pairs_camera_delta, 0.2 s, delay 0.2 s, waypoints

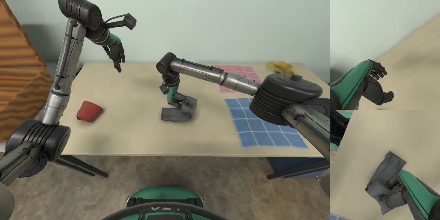R 101 -18 567, 80 47 36, -56 41 72, 4, tips 16 31 125, 22 51 126, 4 50 126, -13 47 122, -28 49 110. L -181 -187 494, -1 61 79, 6 79 -61, 51, tips 15 -14 124, 21 -79 125, 4 -80 125, -12 -80 121, -27 -82 109. Base. Head 0 45. Camera 1283, 0 -61 -79

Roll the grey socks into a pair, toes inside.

R: position x=-4 y=+0 z=+3 rotation rx=-2.3 ry=+8.1 rz=-7.6 grip=-4 thumb thumb_x=+6 thumb_y=+50 thumb_z=-27 index index_x=-4 index_y=-27 index_z=-15 middle middle_x=+1 middle_y=-14 middle_z=-8 ring ring_x=+0 ring_y=-1 ring_z=+0 little little_x=+0 little_y=+0 little_z=+0 | L: position x=+0 y=+0 z=+0 rotation rx=+0.0 ry=-0.1 rz=-0.2 grip=+1 thumb thumb_x=+0 thumb_y=+0 thumb_z=+0 index index_x=+0 index_y=+0 index_z=+0 middle middle_x=+0 middle_y=-1 middle_z=+0 little little_x=+0 little_y=+0 little_z=+0 | base forward=+0 left=-1 turn_left=+0.0
